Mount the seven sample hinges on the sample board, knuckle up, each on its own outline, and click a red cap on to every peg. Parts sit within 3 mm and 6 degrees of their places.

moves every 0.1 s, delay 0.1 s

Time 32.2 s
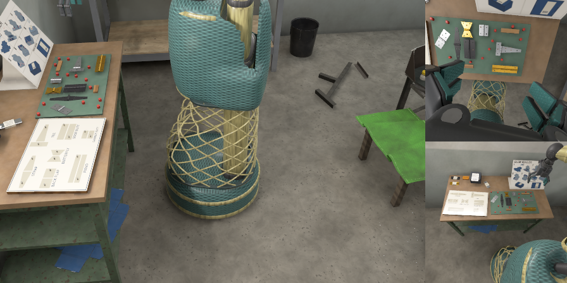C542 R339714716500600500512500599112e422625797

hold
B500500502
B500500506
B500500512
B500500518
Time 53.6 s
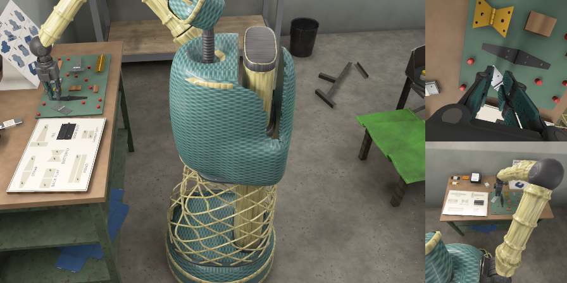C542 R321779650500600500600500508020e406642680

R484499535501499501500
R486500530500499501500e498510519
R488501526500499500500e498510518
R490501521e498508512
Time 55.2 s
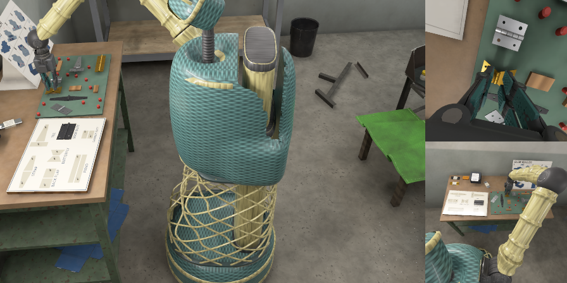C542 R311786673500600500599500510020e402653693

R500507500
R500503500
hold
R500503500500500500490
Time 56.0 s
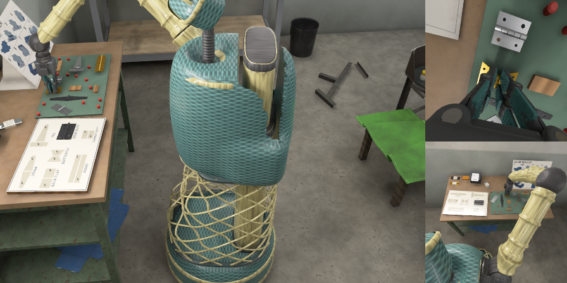C542 R311789673500600500599500510010e400654692

hold
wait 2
R500493500e504498503
R501484497500499500500e508493503
R504475486500495500500e511488498
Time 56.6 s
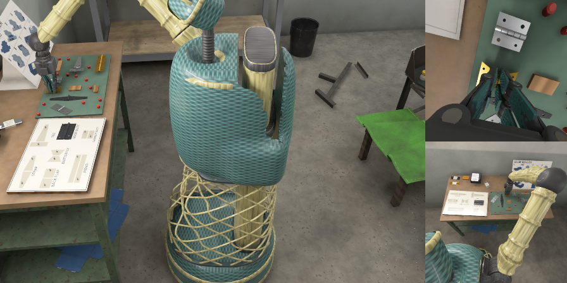C542 R311787673500600500599500510009e401653693

R509474472500490500500e510485492
R513482455500483500500e506487487
R516492444500478500500e501492484
R517499440500476499500e497495482
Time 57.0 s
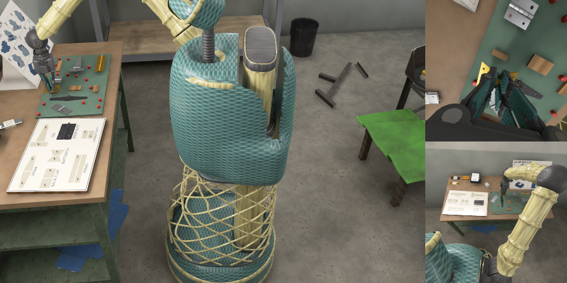C542 R315779658499600500595500530009e405648690

R517500439500476499500e495497482
R517500439500476500500e494498482
R517500439499476500500e494499481
R518499439499476499500e493500480
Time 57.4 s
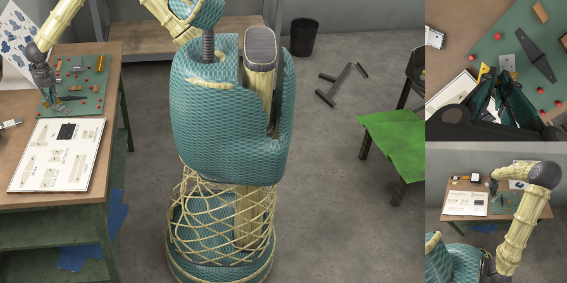C542 R323779632500600501578500562009e403646681

R517500440499476500500e491502479
R517500440499476500500e490503478
R517500441499477500500e490505477
R516500444500478500500e490505477
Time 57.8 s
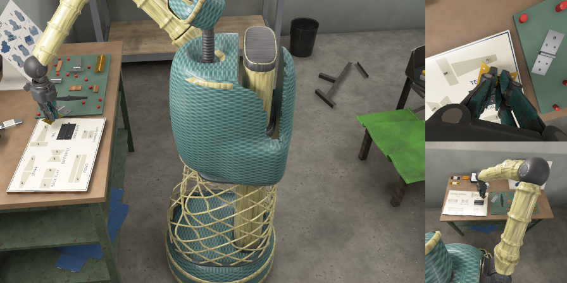C542 R330778605500600500551500586009e400646670

R515500448500479500500
R514500452499481499500
R513500456499483499500
R511500462499485500500e492507483
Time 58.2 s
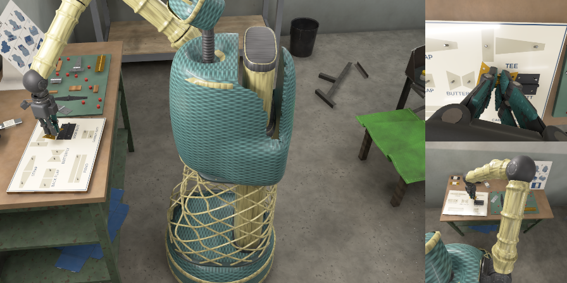C542 R337779583500600501522499597009e396648659

R510501466499486500500e492508486
R509502470499488500500e493508486
R507503474500490500500e494507486
R505506481500494500500
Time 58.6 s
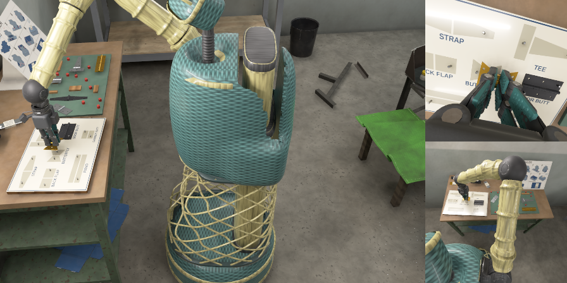C542 R341779569500600500502500600009e393651652

R504508487
R502509493
R501507498
R501504500
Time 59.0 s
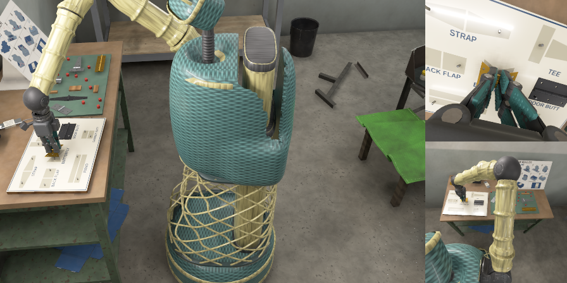C542 R342783564500600500499500600009e391653647

hold
hold
hold
R500503500500499500500
R500507500
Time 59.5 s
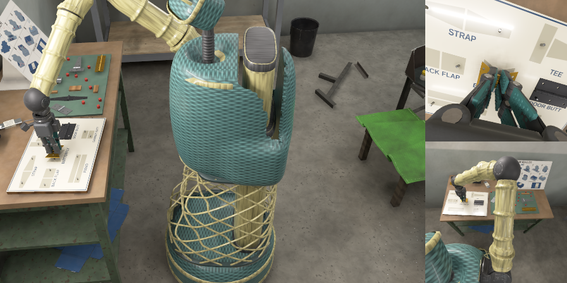C542 R342784564500600500499500600009e390653646

R500508500
R500507500
R500507500
R500507500
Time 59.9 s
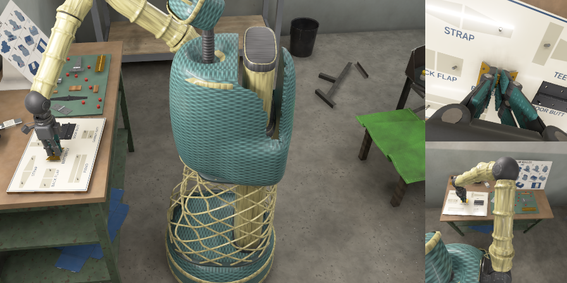C542 R342787564500600500498500600009e389655645

R500506500
R500504500
hold
hold
R500501500500500500511
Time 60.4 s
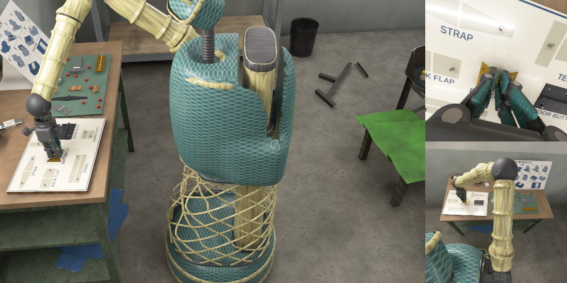C542 R342789564500600500498500600009e389656644

hold
hold
hold
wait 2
R500493501e501499506
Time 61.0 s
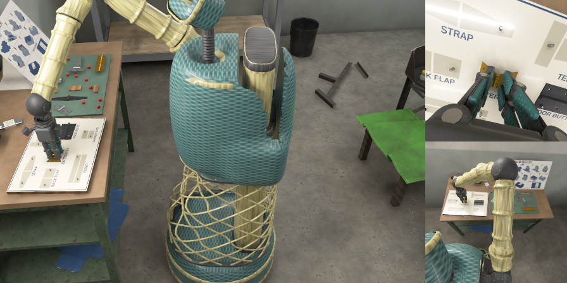C542 R342789564500600500498500600019e389656644

R500484504e504494511
R498478517e508489521
R497478532500499500500e511488531
R495485548e512491542
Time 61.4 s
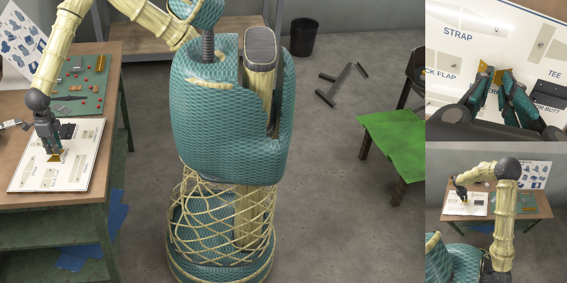C542 R342783567500600500498500600020e390653649

R495494558500499500500e511495548
R494498562e511497549
R494499562e512499548
R494500562501499500500e513501548
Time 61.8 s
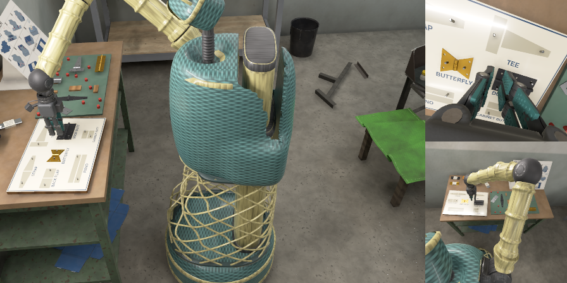C542 R339779591500600500497500600020e396650669

R494500563e514503547
R494499562500499500500e516504546
R494499562e518505545
R494499562501499500500e518507543
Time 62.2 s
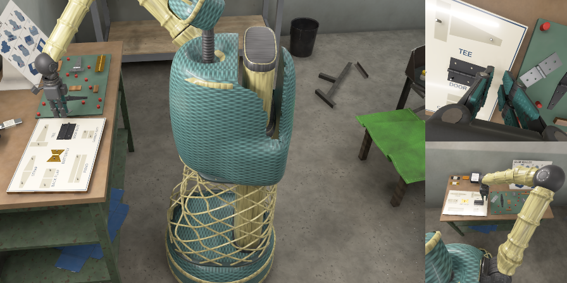C542 R337779618500600499495501600020e402651691

R494500562e519508542
R494500562501499500500e520509540
R494499563e521510539
R494499563501499500500e521511537
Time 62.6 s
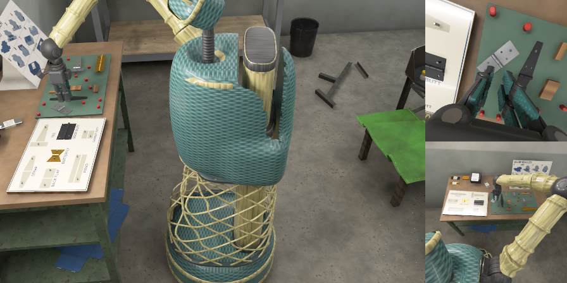C542 R334779646500600499494501600020e411655711

R493499562e521512535
R494499561501499500500e521513533
R494499560e520514530
R494499558e519514527
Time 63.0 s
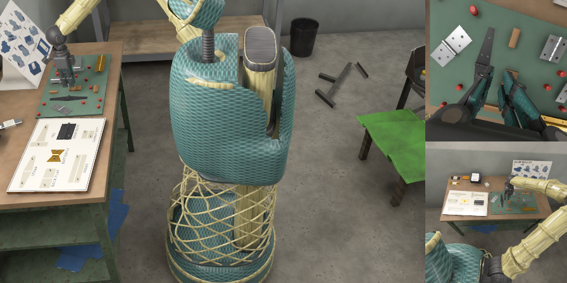C542 R332779673500600499492501600020e420661727

R494499554501499500500e517513523
R495500549e514511519
R495499544e512511517
R495499540
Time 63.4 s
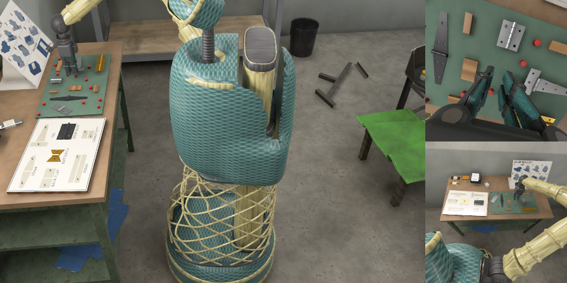C542 R329779697500600499491501600020e428667739

R496499535501499500500
R497499530
R498499526
R498501521e505508508
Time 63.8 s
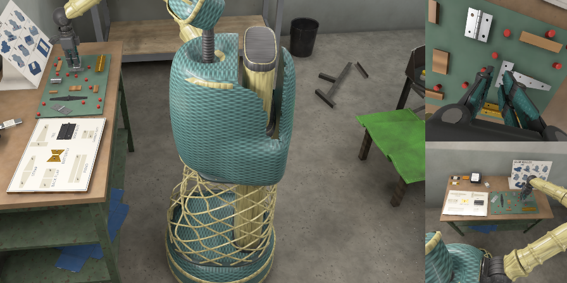C542 R328779713500600500490500600020e432671744

R498502515
R499505508
R500506501
hold
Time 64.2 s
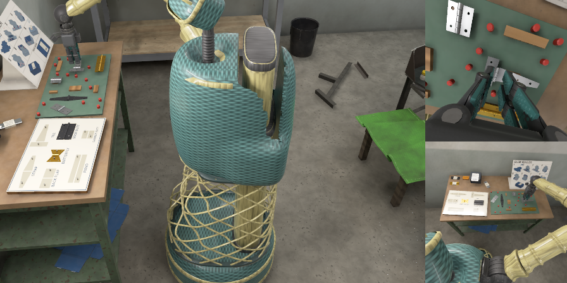C542 R327781721500600500490500600020e433674747

R500501499
hold
hold
hold
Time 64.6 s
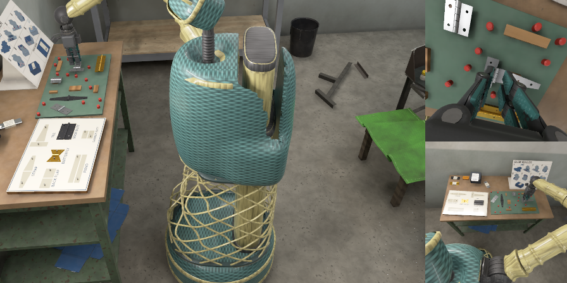C542 R327782721500600500490500600020e433674747

hold
R500499499
hold
R500498499
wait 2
R501500499
R501504499
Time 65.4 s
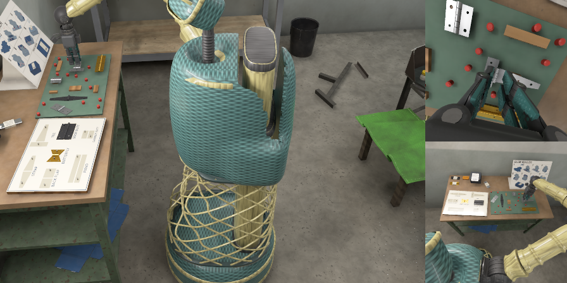C542 R327781720500600500490500600020e433674746

R500510499
R500514499
R500514499
R500512499
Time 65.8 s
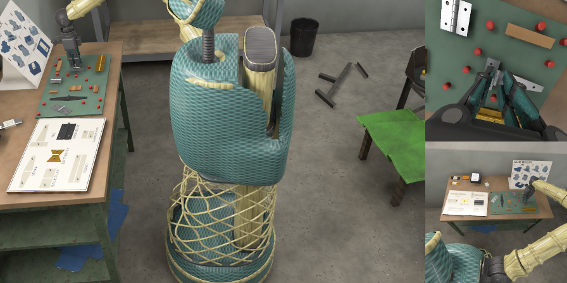C542 R327785720500600500490500600020e432675746

R500509499
R501505500
R501502500
R501502500500500500480
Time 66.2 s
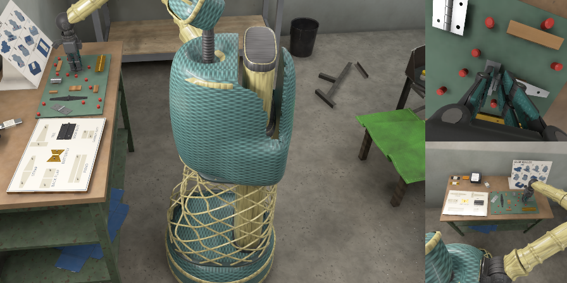C542 R327789720500600500490500600020e430676746

hold
hold
hold
hold
